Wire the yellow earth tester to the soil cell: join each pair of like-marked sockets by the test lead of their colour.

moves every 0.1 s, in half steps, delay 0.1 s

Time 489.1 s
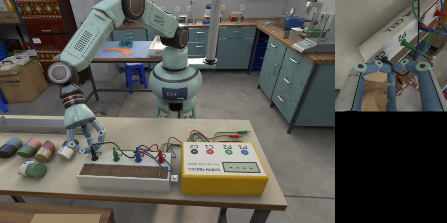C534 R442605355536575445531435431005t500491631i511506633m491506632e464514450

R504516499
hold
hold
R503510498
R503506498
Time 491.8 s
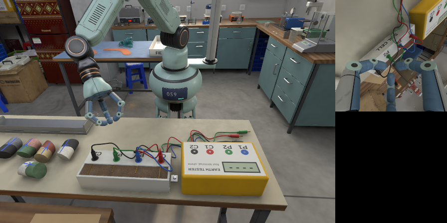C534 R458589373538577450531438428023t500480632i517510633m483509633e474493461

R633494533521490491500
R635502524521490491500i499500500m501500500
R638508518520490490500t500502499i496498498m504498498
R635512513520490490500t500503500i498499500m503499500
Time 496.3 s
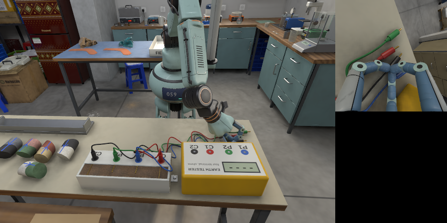C534 R563625386562579501541469414002t500489633i505503630m492507633e516509440

hold
R501498502
R501492502
R501484502
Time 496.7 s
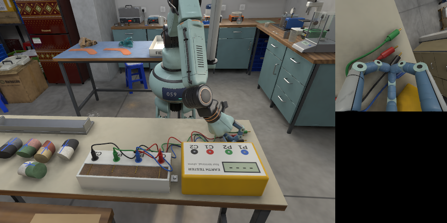C534 R563625386561579501541469414002t500490633i505503631m492507633e516509440

R500478500i499500500m502497498
R500472500
R500470500
R500472500
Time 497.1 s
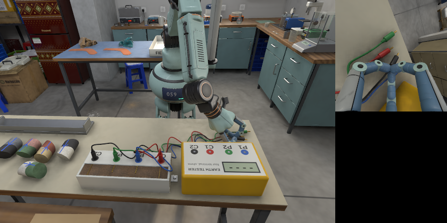C534 R563619386562579501541469414001t500490633i505503631m492506633e515506442

R500476500
R500486500
hold
hold
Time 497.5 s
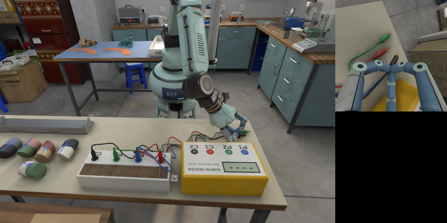C534 R563615386562579501541469414001t500490633i505503631m492506633e515503444

R492484498497498507500
R481466500494494516500
R468440502487486532500
R455418501481480548500
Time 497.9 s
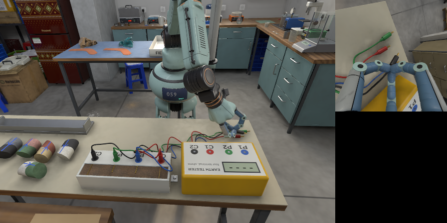C534 R560611386555584500546470417001t500490633i505503631m492506633e515499446

R441408493478478557500
R426406486475478561500
R416418473475478561500m503497498
R410430461477476563500t500503498i498499499m504497497
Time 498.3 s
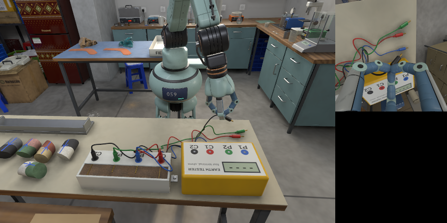C534 R545591384518598489569480431001t500490633i505503631m492505633e517485461

R414448441477476563500
R424466423475478561500
R440492415475478561500
R457512416477480556500
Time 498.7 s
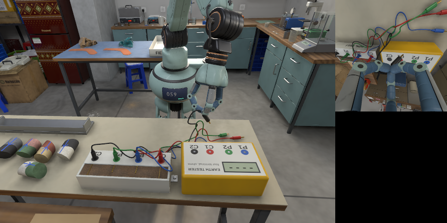C534 R527582369478593471584503446001t500490633i505503631m492505633e519484463

R475528435483486540500
R487536458491490523500
R493528478495496510500
R496516491
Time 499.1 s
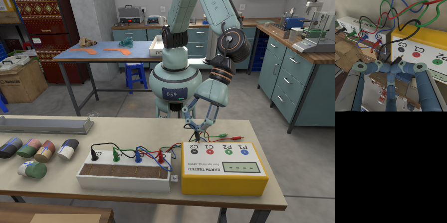C534 R521588357460582459586519453001t500490633i505503631m491505633e523492454

Rt500502499i499499500m503498498
hold
hold
hold
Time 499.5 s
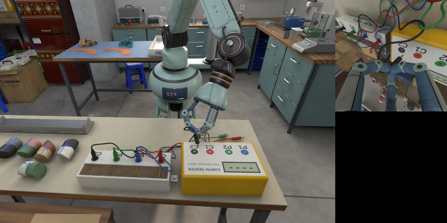C534 R521589356459581458586519453001t500490633i505503631m491505633e524493453

hold
hold
hold
R503498501501500509500
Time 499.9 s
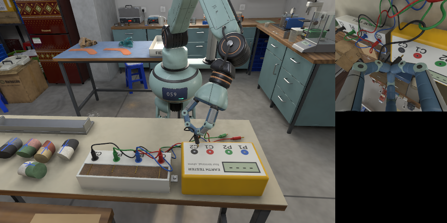C534 R521589356459581458586519453001t500490633i505503631m491505633e524493453

R504498502502500518500
R507504503503500522500
R507506503502500525500
R504506502501500523500
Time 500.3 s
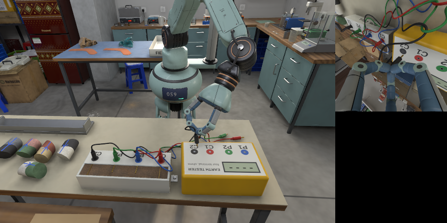C534 R522589357449576459583531453001t500490633i505503631m491505633e527496452

R504504502501500521500
hold
R502500499
hold
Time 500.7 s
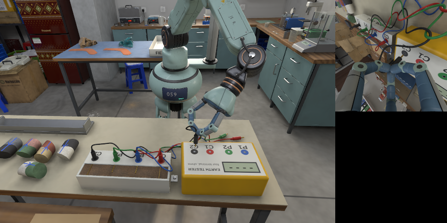C534 R522590357440569460579541454001t500490633i505503631m491505633e530499450

hold
hold
R499510498
R498516497498500501500
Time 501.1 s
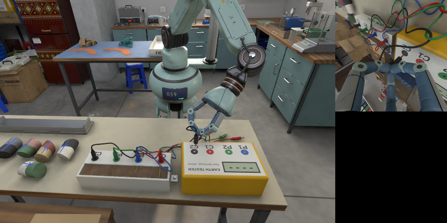C534 R522590357441569460579540454001t500490633i505503631m491505633e531500449

R497514495
R498508494
R498506494
R498506497
